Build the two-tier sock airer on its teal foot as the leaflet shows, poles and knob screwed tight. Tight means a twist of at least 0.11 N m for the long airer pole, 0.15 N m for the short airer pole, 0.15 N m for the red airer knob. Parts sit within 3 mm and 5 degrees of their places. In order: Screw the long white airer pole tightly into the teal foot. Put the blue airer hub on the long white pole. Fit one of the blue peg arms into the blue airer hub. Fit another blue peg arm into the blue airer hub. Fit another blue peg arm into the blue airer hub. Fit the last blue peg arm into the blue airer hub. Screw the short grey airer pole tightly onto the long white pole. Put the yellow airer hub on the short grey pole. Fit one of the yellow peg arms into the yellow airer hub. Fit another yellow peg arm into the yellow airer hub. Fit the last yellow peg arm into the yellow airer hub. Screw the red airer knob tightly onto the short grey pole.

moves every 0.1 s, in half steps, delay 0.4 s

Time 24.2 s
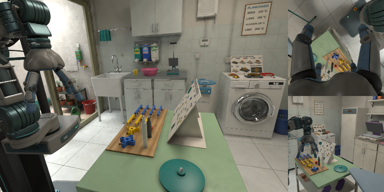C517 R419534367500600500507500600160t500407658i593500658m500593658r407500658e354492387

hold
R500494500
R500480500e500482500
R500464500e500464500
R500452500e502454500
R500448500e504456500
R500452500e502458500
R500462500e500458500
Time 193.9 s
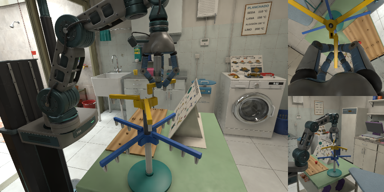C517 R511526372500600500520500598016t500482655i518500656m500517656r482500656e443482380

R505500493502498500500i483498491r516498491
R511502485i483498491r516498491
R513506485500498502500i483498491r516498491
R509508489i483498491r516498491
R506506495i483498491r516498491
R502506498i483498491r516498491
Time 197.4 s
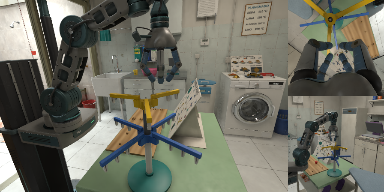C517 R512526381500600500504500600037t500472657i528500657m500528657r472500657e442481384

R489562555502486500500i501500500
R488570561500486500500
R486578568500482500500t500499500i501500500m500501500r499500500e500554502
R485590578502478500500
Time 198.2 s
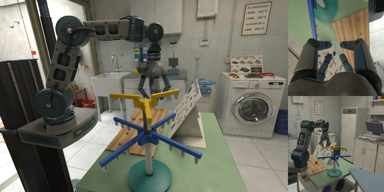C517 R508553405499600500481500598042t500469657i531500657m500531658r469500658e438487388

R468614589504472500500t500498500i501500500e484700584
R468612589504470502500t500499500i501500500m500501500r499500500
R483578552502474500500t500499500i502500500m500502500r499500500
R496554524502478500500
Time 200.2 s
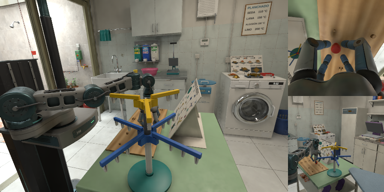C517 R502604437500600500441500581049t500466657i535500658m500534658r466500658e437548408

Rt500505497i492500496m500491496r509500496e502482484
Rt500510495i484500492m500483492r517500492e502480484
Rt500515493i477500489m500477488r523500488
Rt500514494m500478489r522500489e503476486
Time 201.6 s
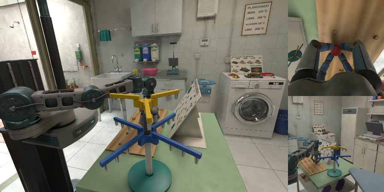C517 R501606437500600500442500581027t500478656i523500656m500524657r477500657e437548405

Re500386502
Re502400498
Re508430497
Re512442497
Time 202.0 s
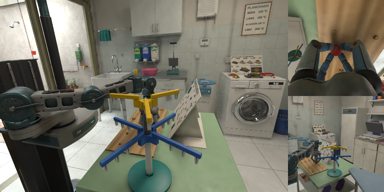C517 R502606437500600500442500581027t500478656i523500656m500524657r477500657e437542405

Re512446497
Re516450498
Re516452498
Re520452500
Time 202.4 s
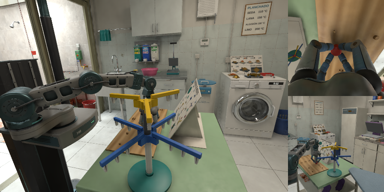C517 R501606437500600500441500581027t500478656i523500656m500524657r477500657e439525404

Re518456500
Re520456502
Re522456504
Re523460506
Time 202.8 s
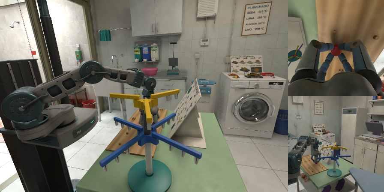C517 R501606437500600500441500581027t500478656i523500656m500524657r477500657e442514404

Re521462506
Re521468508
Re519468508
hold
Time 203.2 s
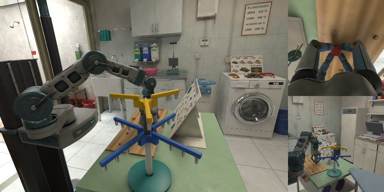C517 R501606437500600500441500581027t500478656i523500656m500524657r477500657e447505405

Re521470514
R500492498e517462512
R500476502e503468506
R497454494500500502500e487476489
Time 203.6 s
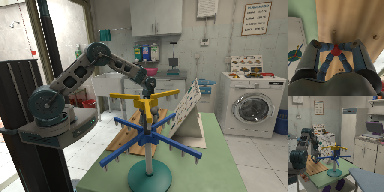C517 R501606437500600500441500581027t500478656i523500656m500523657r477500657e450499406

R498430482e476472476
R499418472
R498412458500498500500
R499408444
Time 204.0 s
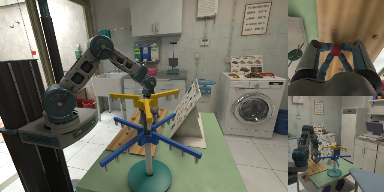C517 R501602437500600500441500581027t500477656i523500656m500523657r477500657e451492407

R498410436
R498412434
R497416430
R499418426498498502500
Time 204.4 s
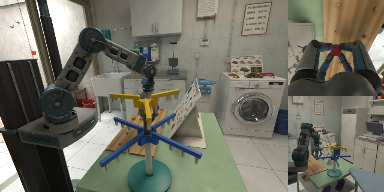C517 R501585429500600501441500581027t500477656i523500656m500523657r477500657e443485398

R499418424
R499418426
R497420426500498500500
R497420424
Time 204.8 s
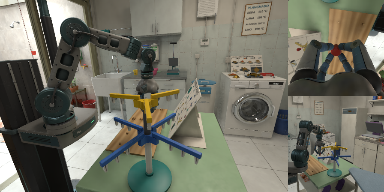C517 R500566415500600501441500581027t500477656i523500656m500523657r477500657e434481390

R499420424
R500428434
R500452456
R502472474e505494506
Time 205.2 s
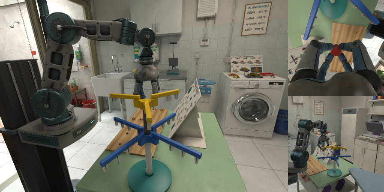C517 R500549399500600501440500580027t500477656i523500656m500523657r477500657e429478384

R502480482e508490525
R506480483e508488545
R508478481498498500500e513490573
R498476484e514494589
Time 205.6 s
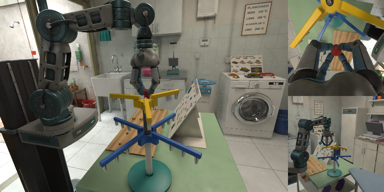C517 R500536387500600501439500580027t500477656i523500656m500523657r477500657e428477382

R493474489500500502500e510498559
R494464480e508500517
R496446456
R500438434
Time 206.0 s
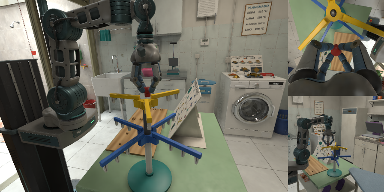C517 R501533383501600500439500579027t500477656i523500656m500523657r477500657e430475396

R499440424
R497452424498498500500
R498478432
R499502442
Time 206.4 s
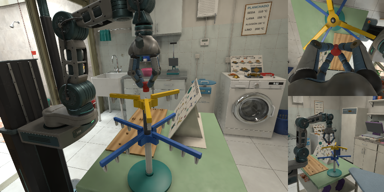C517 R499524377500600501439499579027t500477656i523500656m500523657r477500657e433476396

R498526462500500500500
R500538480
R499536492
R500526498
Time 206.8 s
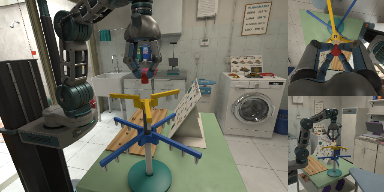C517 R499516362500600500438500579027t500477656i523500656m500523657r477500657e437477388

R500514500
hold
Rt500513495i480499491m499478489r522499489
Ri480499491m499478489r522499489
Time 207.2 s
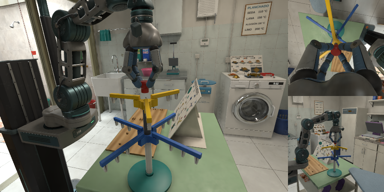C517 R499524358500600501438499578027t500477656i523500656m500523657r477500657e436477388

Ri480499490m499479489r522499489
hold
R500500500500498500500t500513494i480499490m499479489r522499489
R502502502500488500500i480499490m499479489r522499489
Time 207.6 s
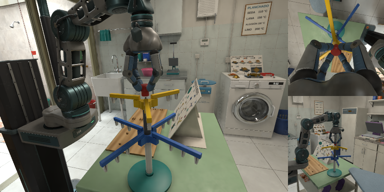C517 R499525358500600500438500578027t500477657i523500657m500523657r477500657e435477388

R503504506500480500500i480499490m499479489r522499489
R501506506500484500500i480499490m499479489r522499489
R500508502i480499490m499479489r522499489
R500508498i480499490m499479489r522499489
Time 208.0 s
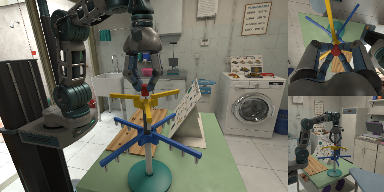C517 R499525358500600500437500577027t500477657i523500657m500523657r477500657e435477388

R500510498i480498490m499479489r522498489
R500512500i480498490m499479489r522498489
R500514500i480498490m499479489r522498489
Ri480498490m499479489r522498489
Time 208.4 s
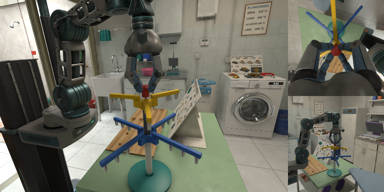C517 R499526359500600500430500571027t500477657i523500657m500523657r477500657e435477388

R500502498i480498490m499479489r522498489
Ri480498490m499479489r522498489
Ri480498490m499479489r522498489
R500502498500508500500t500515492i476498487m499475486r526498486
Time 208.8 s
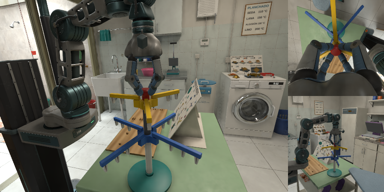C517 R499529359500600500430500571027t500477657i523500657m500523657r477500657e434477388

R500502498500544500500t500520489i469498482m499468481r532498480
R500502498500584500500t500521489i468498481m499467480r533498479
R502502498500604500500i468498481m499467480r533498479
R502502498500606500500i469498481m499467480r533498479
R502502498500606500500i469498481m499467480r533498479
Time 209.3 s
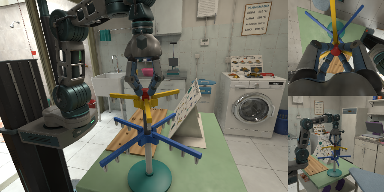C517 R499529359500600500434500575027t500477656i523500657m500523657r477500657e434477388

R502502498500606502500i468498481m499467480r533498479
R502502498500606502500i468498481m499467480r533498479
R502502498500606500500i468498481m499467480r533498479
R500502498498608500500i468498480m499467479r533498479
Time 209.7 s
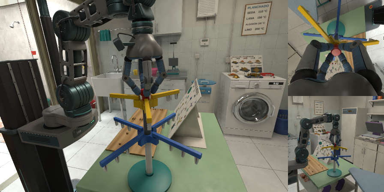C517 R499529359501600500502500600026t500478656i523500657m500523657r477500657e436477392

R502502498500608500500i468498480m499467479r533498479e512502519
R502502498500606500500i468498480m498467480r533498479
R502502498500606500500i468498480m498467480r533498479
R502502498500606502500i468498480m498467480r533498479
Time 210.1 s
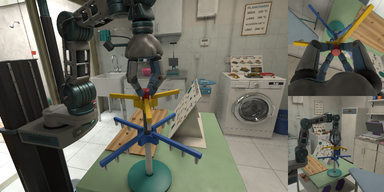C517 R499529359500600500572499569026t500478656i523500657m500523657r478500657e438477395

R502502498500606502500i468498480m498467480r533498479
R502502498500606500500i468498480m498467480r533498479
R502502498500608500500i468498480m498468480r533498479
R502502498500606500500i468498480m498468480r533498479e511502515
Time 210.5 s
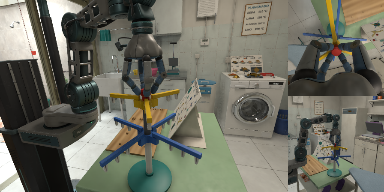C517 R499529359500600500600500498026t500478656i523500657m500523657r478500657e440477398

R502502498500606500500i468498480m498468480r533498479
R502502498498606500500i468498480m498468480r533498479
R502502498498606500500i468498480m498467480r533498479
R502502498500606500500i468498480m498468480r533498479
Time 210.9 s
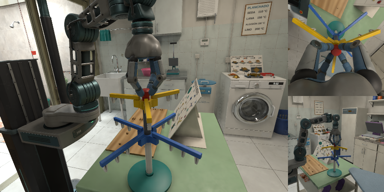C517 R499529359500600501569501427026t500478656i523500657m500523656r478500657e442477400

R502502498500606500500i468498480m498468480r533498479
R502502498500606500500i468498480m498468480r533498479
R502502498500606500500i469498480m498468480r533498479
R502502498500606500500i469498480m498468480r533498479e509506511
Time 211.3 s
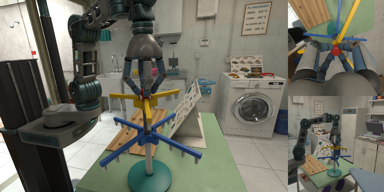C517 R499529359500600500498500400026t500478656i523500656m500523657r478500657e443478402

R500502498498608500500i469498481m498468480r533498479
R500502498498608500500i469498481m498468480r533498479
R500502498500606500500i469498481m498468480r533498479
R502502498500606500500i469498481m498468480r533498479
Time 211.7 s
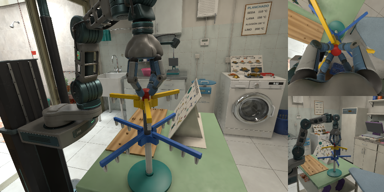C517 R499529359500600501428500431026t500478656i523500656m500523656r477500657e445479403

R502502498500598500500i469498481m498468480r533498479
R500502498500562500500i469498481m498468480r533498479
R500502498500524500500i469498481m498468480r533498479
Ri469498481m498468480r533498479
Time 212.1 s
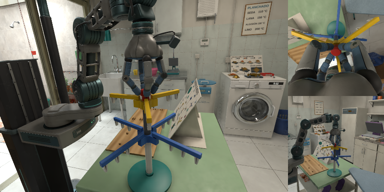C517 R499529359500600500400500503026t500478656i523500656m500523657r477500657e446479404

Ri469498481m498468480r533498479
Ri469498481m498468480r533498479
Rt500516492i476498486m498475486r526498485
R502502498500492500500t500506498i491499496m499491496r509499496
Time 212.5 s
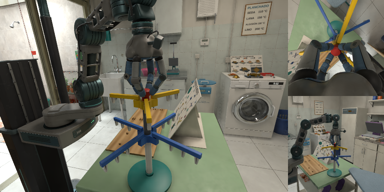C517 R499529359500600501408500540026t500478656i523500656m500523657r477500657e446480405

R502500498500486500500t500499500i501500500m500501500r499500500
R500500498500474500500t500497500i503500500m500503500r497500500
R500500498498458500500t500495500i505500500m500505500r495500500
R500500500500428500500t500491500i509500500m500508500r492500500
R500500500500402500500i507500501m500508500r491500500
